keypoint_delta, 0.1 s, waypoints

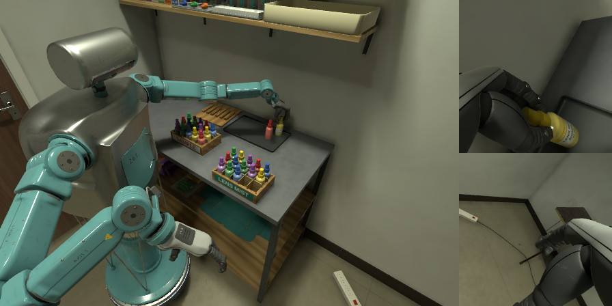R -70 551 285, 0 100 0, 99 0 -14, 96, tips 15 -12 123, 21 106 124, 4 106 125. L 282 664 1113, 0 100 0, -91 0 -42, 15, tips 15 -32 124, 24 -62 125, 6 -62 125. Base. Camera 752, 1 62 78, 100 -1 0

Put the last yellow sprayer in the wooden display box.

R500500500500500500500500500 L495431491513500506487500494t502480493i498510497m500509496 B500500500
